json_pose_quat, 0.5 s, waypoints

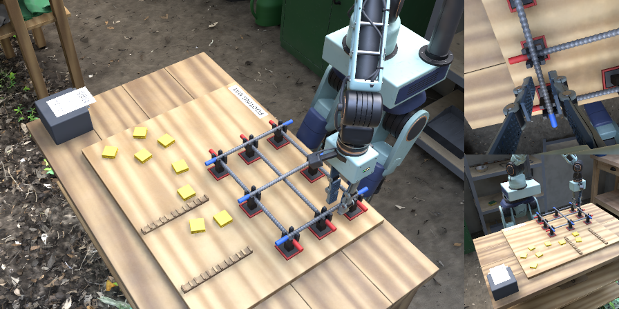R 408 304 945, 0 0 -100, 0 -100 0, 26. Base. Camera 1027 765 1893, -39 -55 -73, -82 57 0
{"arm": {"position": [0.408, 0.304, 0.945], "rotation": [0.001, 1.000, -0.002, 0.001], "gripper": 0.026}, "base": [0.000, 0.000, 0.000]}

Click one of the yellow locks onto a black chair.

{"arm": {"position": [0.472, 0.264, 0.995], "rotation": [-0.002, 1.000, -0.007, 0.001]}, "base": [0.000, 0.001, 0.000]}
